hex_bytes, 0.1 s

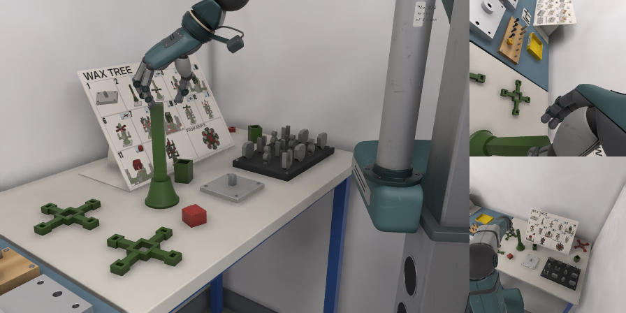R -134 179 836, -11 93 35, -95 0 -31, 40, tips 15 20 124, 21 74 125, 4 75 125. Base. Camera 1220, 0 34 94, 100 -1 0

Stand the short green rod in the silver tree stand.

791832813814827853941800800800800800800800800800800800800
